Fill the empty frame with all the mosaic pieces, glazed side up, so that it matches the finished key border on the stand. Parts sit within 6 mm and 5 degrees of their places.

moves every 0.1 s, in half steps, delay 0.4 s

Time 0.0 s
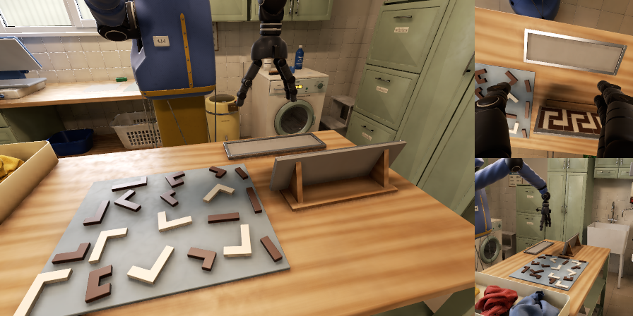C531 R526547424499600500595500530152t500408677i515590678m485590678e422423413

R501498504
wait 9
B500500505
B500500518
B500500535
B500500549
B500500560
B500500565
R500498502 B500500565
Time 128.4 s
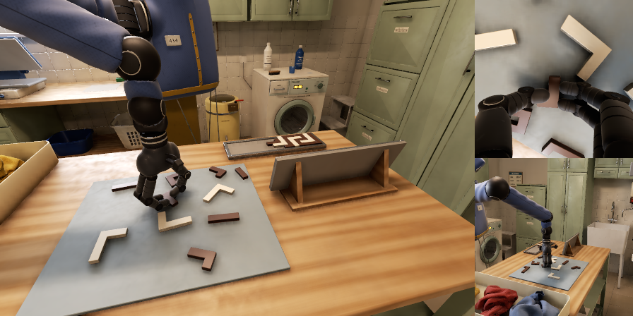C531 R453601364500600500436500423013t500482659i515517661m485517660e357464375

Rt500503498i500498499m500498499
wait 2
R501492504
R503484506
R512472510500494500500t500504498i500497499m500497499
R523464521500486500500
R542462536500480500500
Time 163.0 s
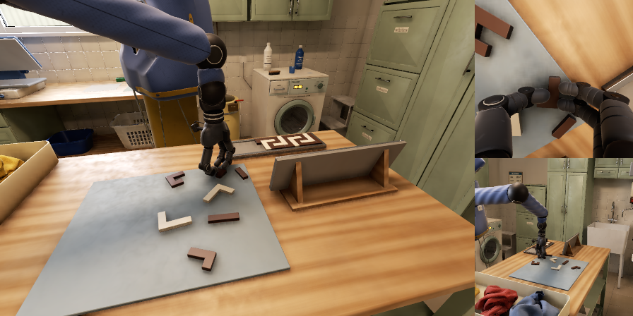C531 R485601400500600500550500587012t500482658i515517660m485517660e391470371

R543456542500534500500
R559462558500536502500m500496498
R574472572500536502500e591476517
R580482577500538500500e603462525
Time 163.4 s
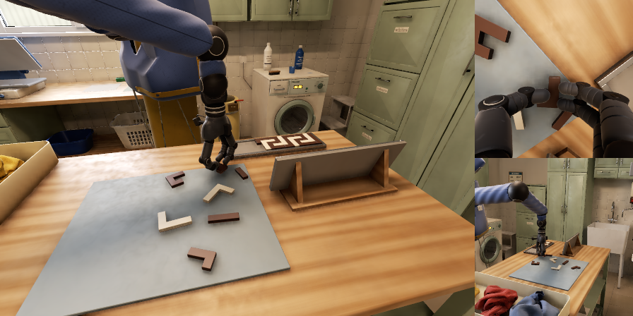C531 R487595402500600499557501582012t500482659i515516660m485516660e392468372

R581486579500538500500e605478529
R579496579500536500500e597506524
R578504577500536498500e593522524
R569510566500536498500e578524523
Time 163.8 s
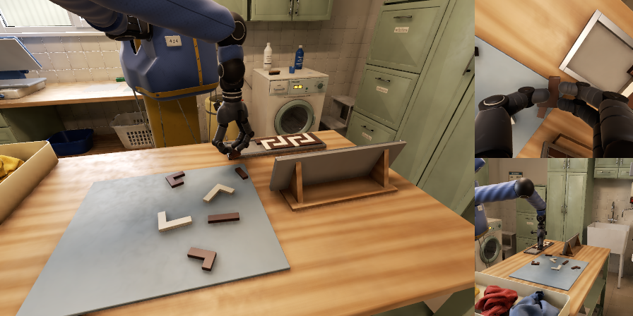C531 R500589415499600499577501564012t500482659i515516660m485516660e407463374

R557514558500536500500
R541518542500528500500
R527520528500518498500
R514516514
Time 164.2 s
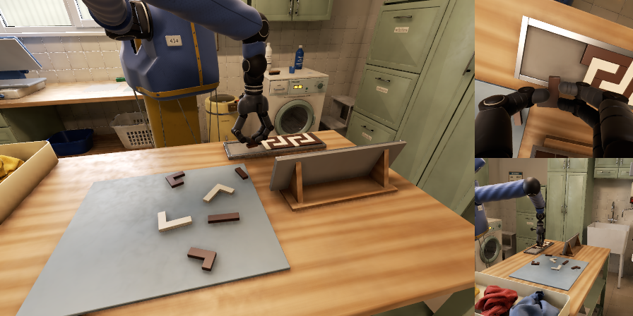C531 R517589431499600499592501540012t500482659i515516660m485516660e429461381

R505512507
R501506504
hold
hold
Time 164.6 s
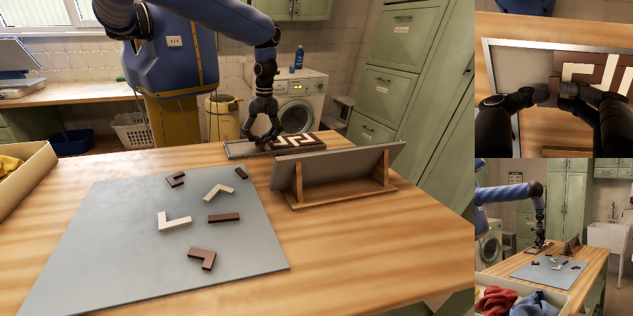C531 R525593438499600499597502522012t500482659i515516660m485516660e441466385

hold
R500500502500502500500
R500504502
R498508502
R500508502
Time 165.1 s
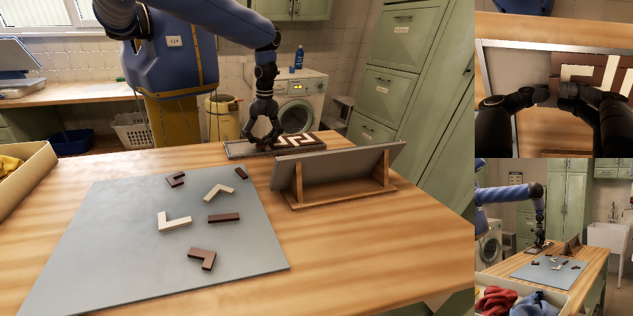C531 R525595439499600499597501523012t500482659i515516660m485516660e442468385

R503506504
R503504506
R501504506
R501504504
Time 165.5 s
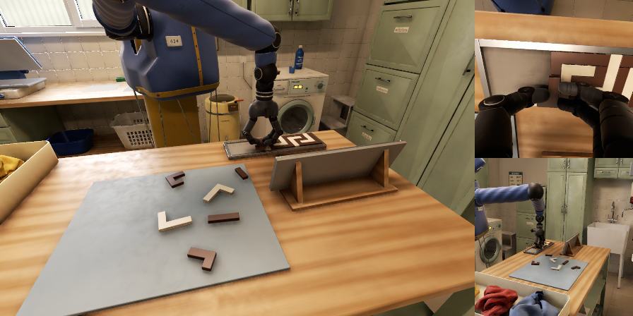C531 R525596439499600499598501522012t500482659i515516660m485516660e442469385

hold
hold
hold
R500498502t500503499i500498499m500498499
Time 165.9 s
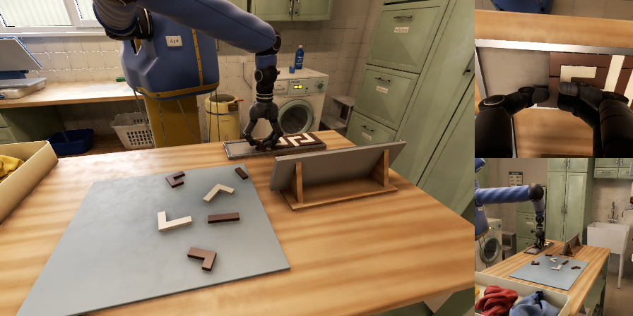C531 R525598439499600499598501522012t500482659i515516660m485516660e443470385

Rt500501500i500499500m500499500
Rt500498500i500502500m500502500
Rt500497500i500503500m500503500
Rt500496500i500504500m500504500
hold
Rt500499499
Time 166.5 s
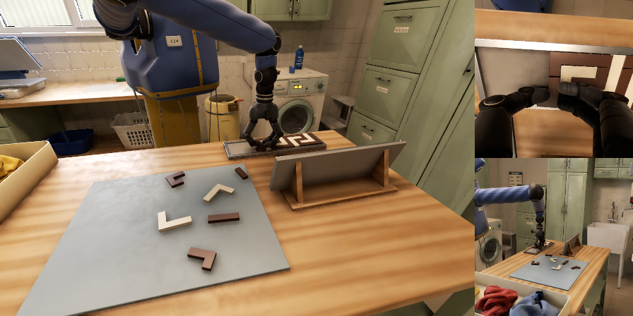C531 R525598439499600499598501522012t500482659i515516660m485516660e443470385

hold
hold
hold
R497484496
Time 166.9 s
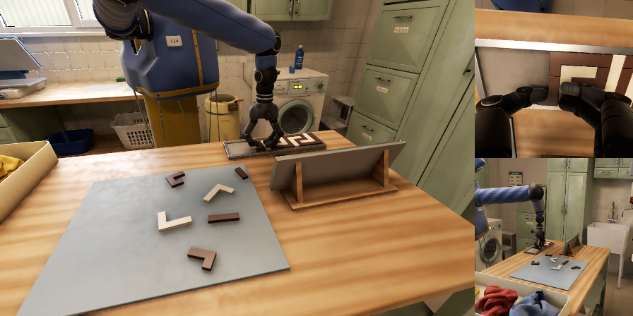C531 R525598439499600499598501522019t500478659i515520660m485520660e443470385

R490470487500502502500
R475464467500510500500e459476486
R461468445500522500500e443452484
R448472421500532500500e424444481
R437476406500538500500e407470474
R432482401500542500500e400494471
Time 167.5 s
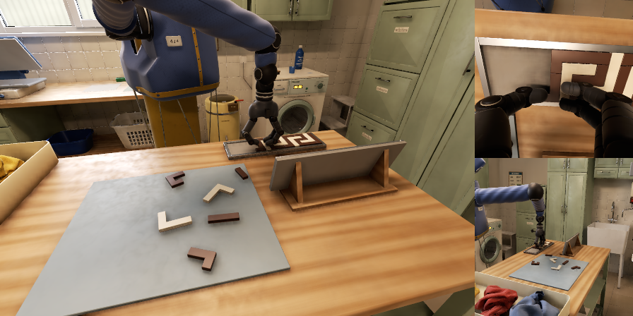C531 R525595438499600500598502521019t500478658i515520660m485520660e441469384

R432488399500544500500e397504471
R432490399498542500500e401508476
R432492399498542502500e406512480
R432494399498542502500e413512485
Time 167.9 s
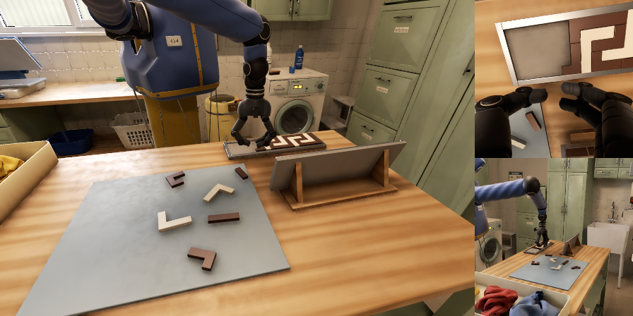C531 R514589421499600500600501500019t500478658i515520660m485520660e425459380

R432496399498542500500e413510489
R432496401498542500500e418510492
R434496401498542500500e420512494
R432500399498544500500e427514497
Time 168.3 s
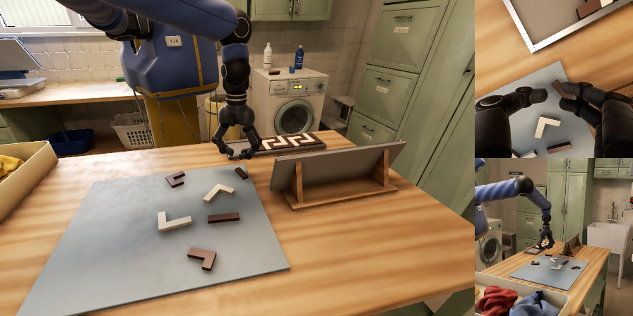C531 R499588399499600500595501468019t500478658i515520660m485520660e403460374

R432502401500542500500e431518498
R432502401498542500500e437520499
R435504403498542500500e443520500
R440508412498542500500e456520501
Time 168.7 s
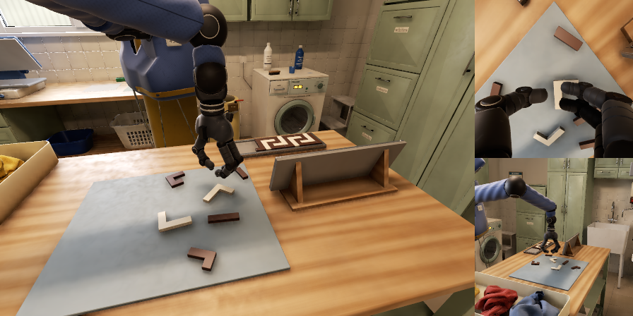C531 R485587377499600500580501440019t500478658i515520660m485520660e384462373

R450510427498540500500e468518501
R464512449498532500500
R477514467498522500500
R487512482
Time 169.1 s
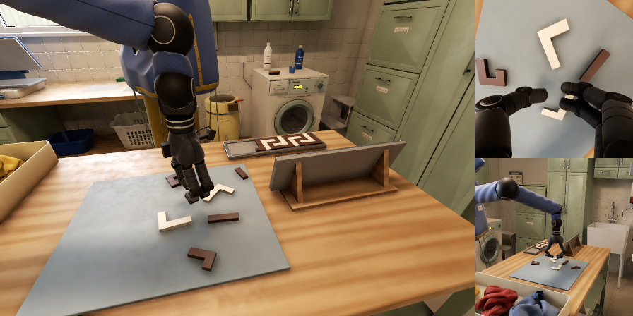C531 R470589355499600501557501418019t500478658i515520660m485520660e370465373

R495510493
R498506500498500500500
hold
hold
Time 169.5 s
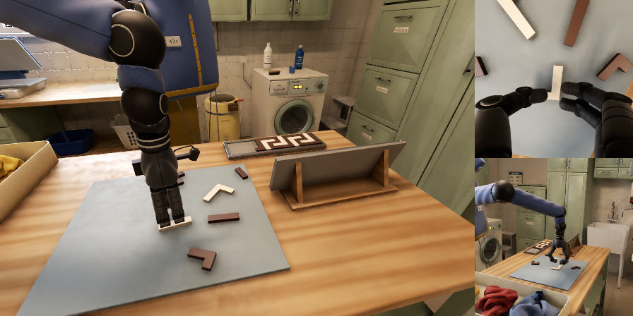C531 R462592342499600501535501406019t500478658i515520660m485520660e365468373

hold
hold
hold
R503494504
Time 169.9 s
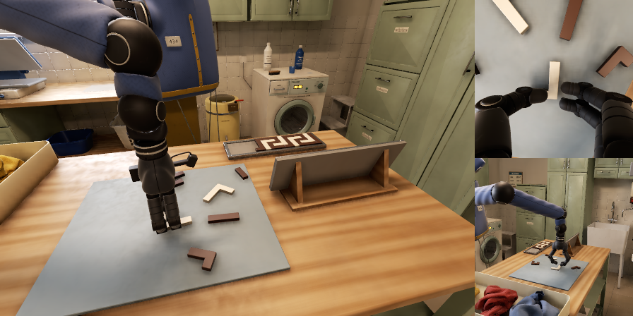C531 R461594340499600500534501406019t500478658i515520660m485520660e364470373

hold
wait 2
R503512504
R503526504
R501528504
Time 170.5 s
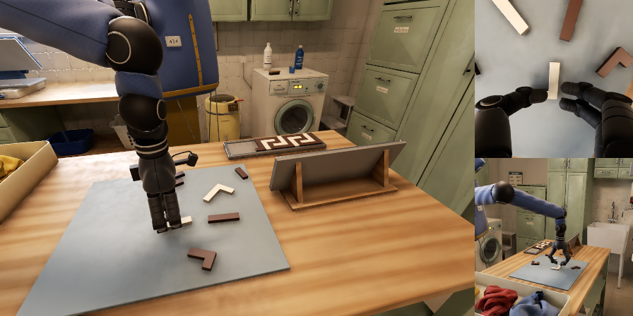C531 R461594341499600500534500406019t500478658i515520660m485520660e364469373

R500520502
R500512502
R501504504
hold
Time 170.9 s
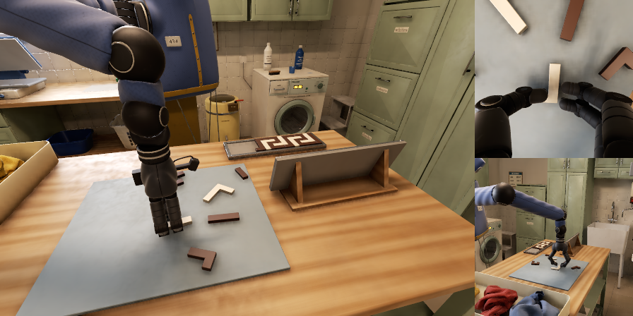C531 R461598341499600500534500406019t500478658i515520660m485520660e365471372

hold
Rt500505500i500496500m500495500
Ri500495500
R500498502t500505500i500495500m500495500
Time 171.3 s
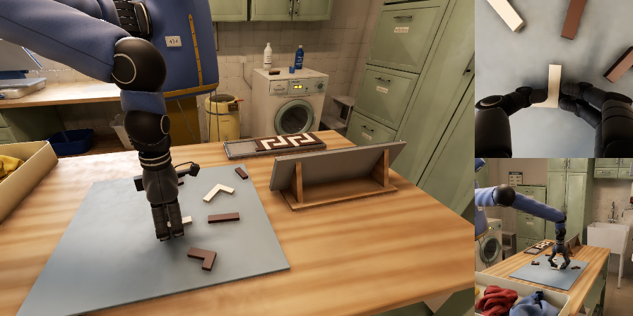C531 R461601341499600500534500406019t500478658i515520660m485520660e366473372

Rt500501500i500495500m500495500
Rt500500499i500499499m500498499
Rt500502498i500498498m500497498
Rm500498498
Rt500504498i500498499
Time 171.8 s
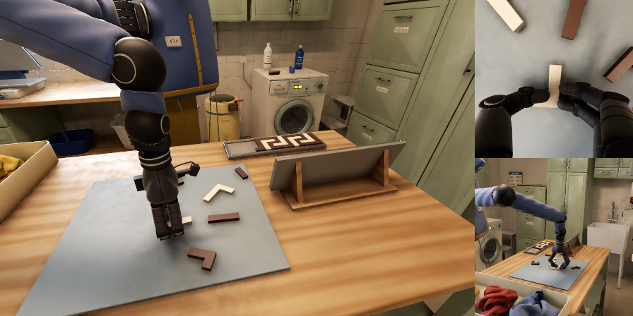C531 R461600341499600500534500406013t500482659i515517661m485517661e366473372

Rm500497499
hold
Rt500504498i500497499
R500496502
R501492504e504496499
R503484506t500505497m500496498
R508472513500492500500
R512466525500480500500
R525464545500470500500
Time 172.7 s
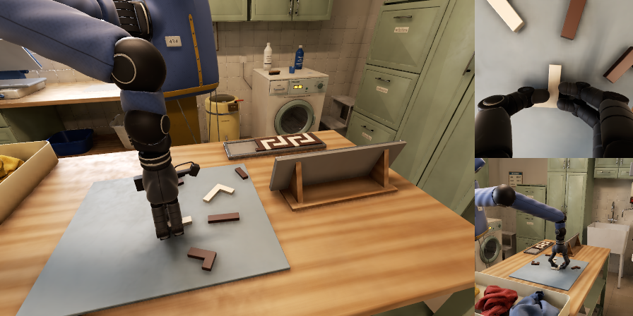C531 R461601341499600500534500406012t500481659i515516660m485516660e366473372

R536464565500464500500e522478501
R549468586500462500500e536474501
R558472601500462500500
R561480606500462502500
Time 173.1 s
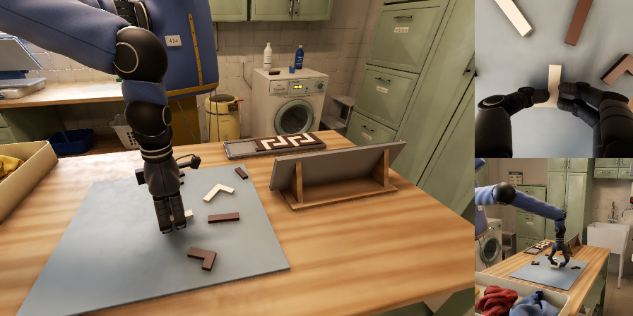C531 R463596343499600500541500409012t500482658i515516660m485516660e366470372

R561484606502462500500e559488499
R561488606502462500500e563488501
R561490608502462500500e569492502
R563494608502462500500e573494503
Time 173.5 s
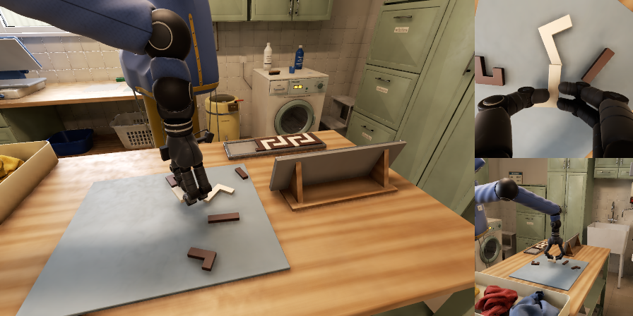C531 R472590360500600499564500423012t500482658i515516660m485516660e372465372

R563494608500462500500e578498504
R561496610500462500500e582498508
R561498608502462500500e585496511
R561498608502462500500e589500515
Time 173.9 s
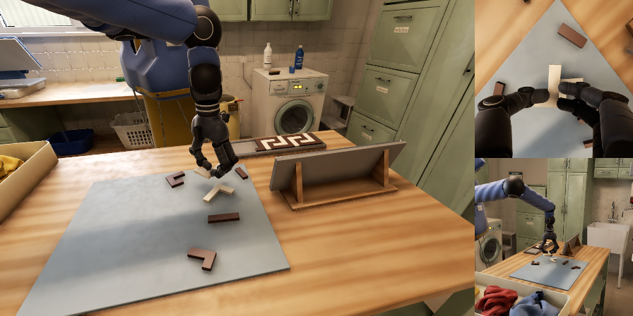C531 R485588383499600500583500445012t500482658i515516660m485516660e386461373

R561500608502462500500e592500519
R561504608502462500500e597502524
R561506606500462500500e597508526
R553508593500462500500e585508526
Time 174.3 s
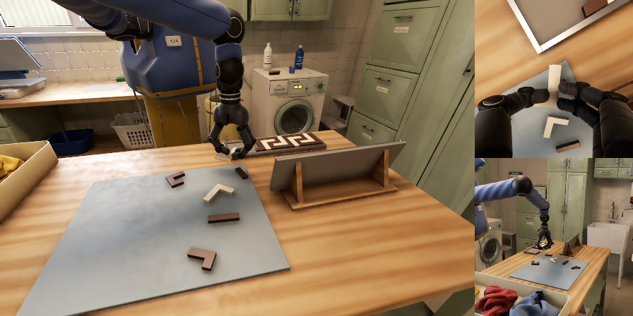C531 R499588406499600499596501471012t500482658i515516660m485516660e405459375

R542512579502464500500e571506526
R531514558502472500500
R522514541502480500500
R513514522
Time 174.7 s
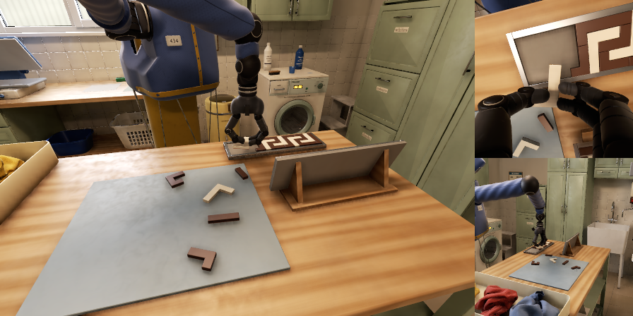C531 R512589428499600499600501499012t500482658i515516660m485516660e426459380

R506512511500498498500
hold
hold
hold
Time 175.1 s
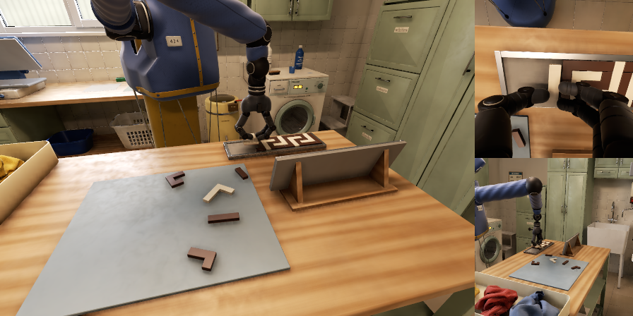C531 R519592442499600500598501521012t500482658i515516660m485516660e440460385

hold
hold
hold
R498500502
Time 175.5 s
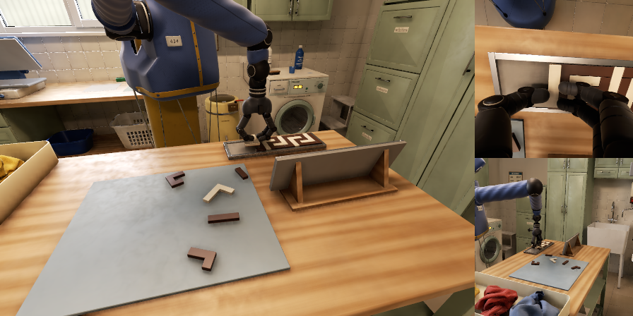C531 R520594443499600500598500522012t500482658i515516660m485516660e441462385

hold
R501498504
hold
R500498502
R498502502
R498508502498498500500
R498510502
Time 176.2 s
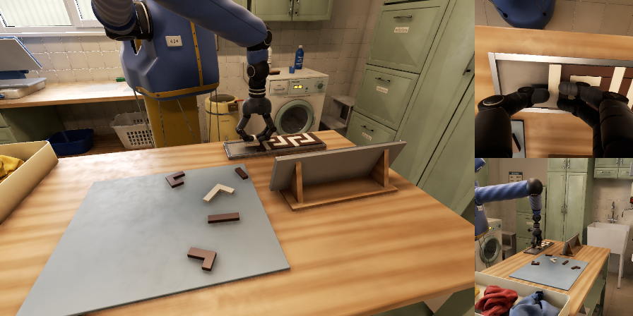C531 R519594443500600500598500522012t500482658i515516660m485516660e441462385

R501508504
R502504502
R504502501
R502504502
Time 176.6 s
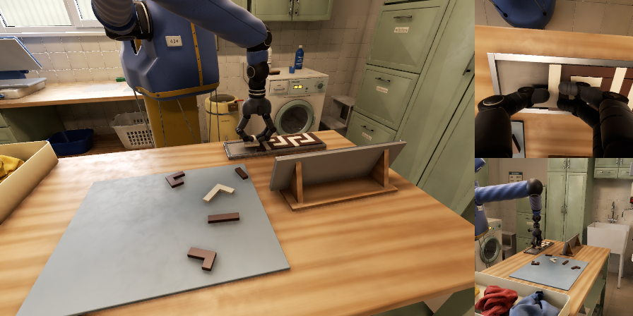C531 R519595443499600500598501522012t500482658i515516660m485516660e441463385

R500504502
R500502502
hold
hold
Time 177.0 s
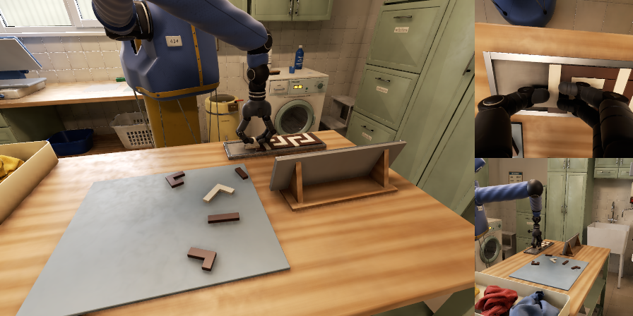C531 R519597443499600499597501522012t500482658i515516660m485516660e442464385

hold
Rt500503499i500498500m500498499
Rt500501500i500499500m500499500
Rt500498500i500502500m500502500
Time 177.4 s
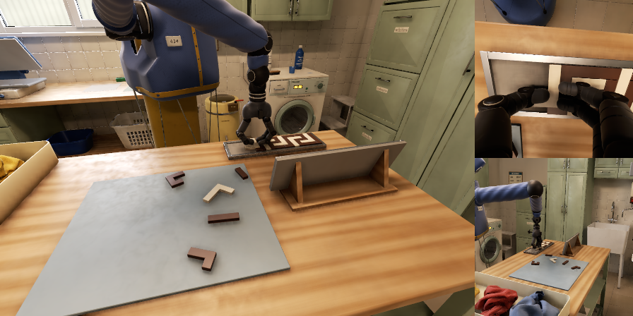C531 R520598443499600499597501522012t500482658i515516660m485516660e442465385

Rt500497500i500503500m500503500
Ri500504500m500504500
hold
hold
hold
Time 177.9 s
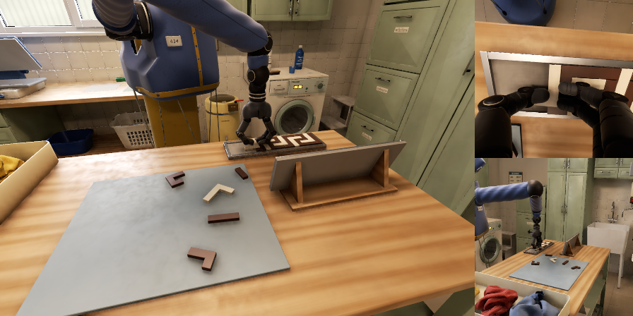C531 R520598443499600499597501522013t500481659i515517660m485517660e442465385

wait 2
R499484494
R495470483
R486464458500492500500e457472486
R475468431500482500500e438468481
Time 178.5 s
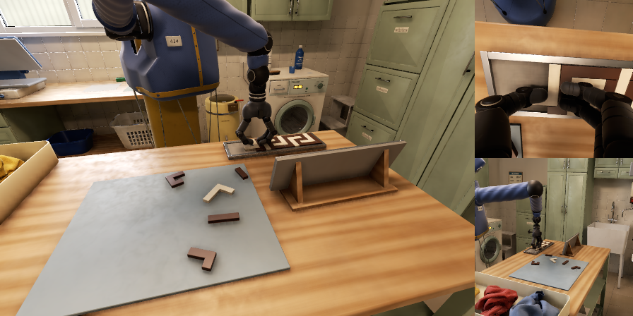C531 R520598443499600499597501522019t500479659i515520660m485520660e442465385

R469472402500476500500
R464478384500470500500
R461484374500466502500e418482478
R463488376498468502500e429482484
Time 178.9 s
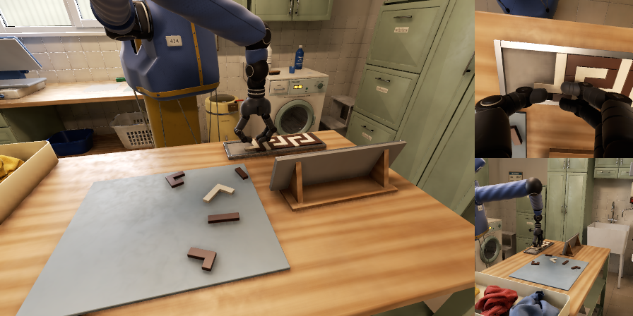C531 R517593436500600499596501527019t500479659i515520660m485520660e437461384

R463490378498468500500e431488486
R463492376498466500500e435494488
R461492374498466500500e446492492
R461496376498468500500e457494494
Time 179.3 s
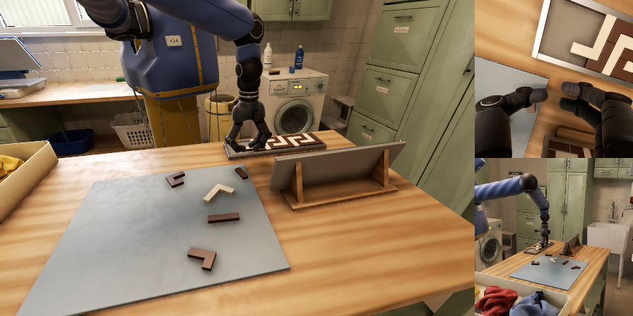C531 R510589410499600500588500548019t500479659i515520660m485520660e420455379

R463496376498468500500
R463496378498466500500e458526488
R461500376498466500500e464532487
R459502375498466500500e476524491
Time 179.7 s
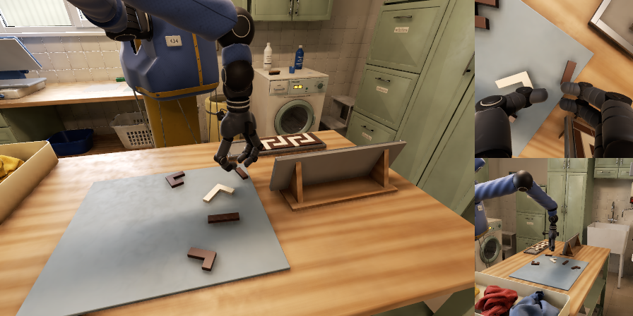C531 R502588383500600500574500568019t500479659i515520660m485520660e406453377

R461502376498468500500e480532491
R464506380498468500500e491536491
R467510392496466501500
R472510411496468501500e512524496
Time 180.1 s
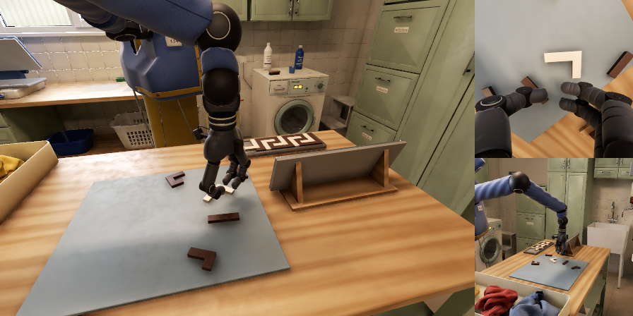C531 R493588355500600501555500584019t500479659i515520660m485520660e396455375

R480512436498474500500e505540493
R486514458498484500500
R492512477498492500500
R499510492
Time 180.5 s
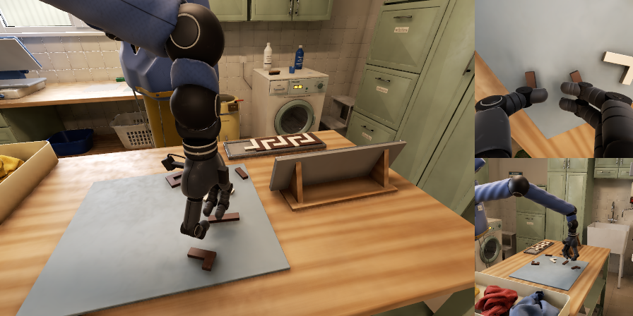C531 R486590330500600500532500595019t500479659i515520660m485520660e394460373

R502504500
hold
hold
hold
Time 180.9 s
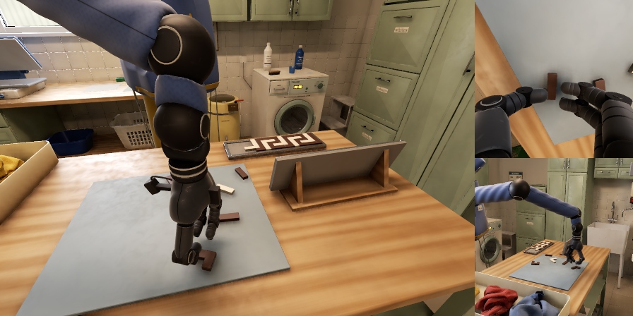C531 R483593321499600501522500598019t500479659i515520660m485520660e394465372

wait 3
R502494502
hold
R501496504
hold
R498504502
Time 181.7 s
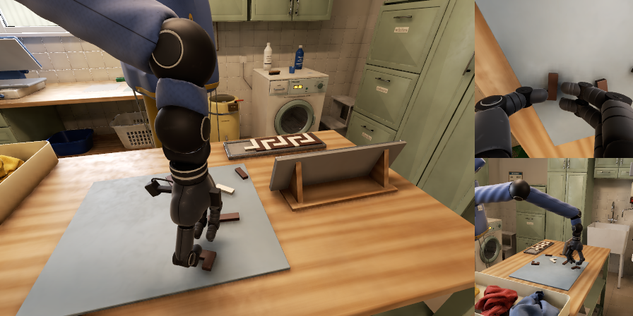C531 R483594321499600500522500598019t500479659i515520660m485520660e395466372

R498518500
R498526500
R498524502
R499516504
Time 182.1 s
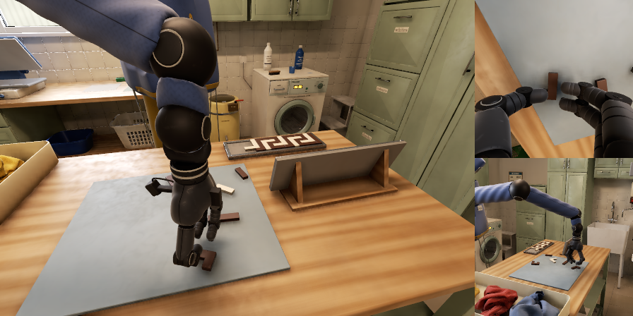C531 R483594321499600500522500598019t500479659i515520660m485520660e395465372

R501508504
R500502502
hold
hold
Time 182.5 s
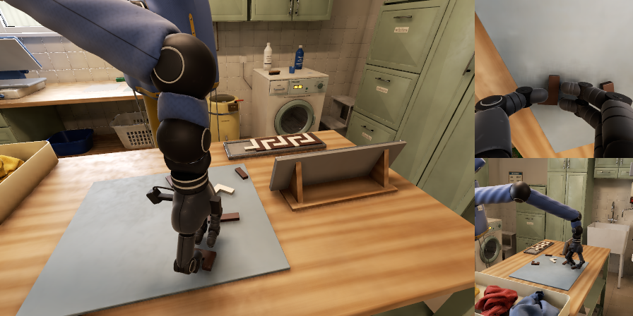C531 R483599320499600500522500598019t500479659i515520660m485520660e396469372

Rt500506500i500495500m500495500
Rt500507500
Ri500495500m500494500
Rt500500499i500499499m500499499
